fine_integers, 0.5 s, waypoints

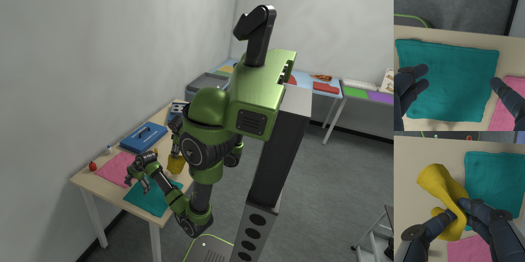R 416 -191 142, -3 32 -95, -7 94 32, 0, tips 0 -7 146, 12 6 148, -12 6 147. L 479 97 120, 0 0 -100, 100 0 0, 84, tips 0 51 146, 12 -50 147, -12 -50 147. Base. Camera -83 687 1014, 32 -76 -56, -90 -42 6
41582,-19099,14226,1176,-30830,-5128,0,0,-741,14561,1151,584,14751,-1151,632,14694,47851,9697,12000,22148,22239,32,8448,0,5139,14582,1152,-5023,14726,-1151,-5015,14687,0,0,0

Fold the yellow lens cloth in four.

38287,-19081,14219,5412,-30214,-4226,0,0,2355,12572,1152,-1926,13321,-1151,-1870,13280,47844,9705,12003,22146,22237,27,8463,0,5192,14578,1152,-5060,14724,-1152,-5019,14704,1,-15,1
